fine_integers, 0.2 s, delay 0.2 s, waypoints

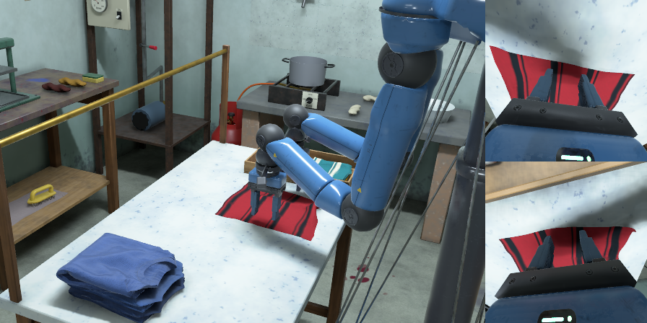R 401 -138 37, 0 0 -100, -100 2 0, 51. L 406 71 38, 0 0 -100, 100 -2 0, 51. Base. Camera -20 1340 759, 34 -86 -39, -92 -39 5
40141,-13847,3727,22006,-22392,-73,5052,40627,7101,3781,-22458,-21951,54,5096,0,0,0

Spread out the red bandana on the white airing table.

40064,-13809,3286,21642,-22752,-62,5052,40716,7279,3333,-22464,-21960,38,5096,-9,14,7
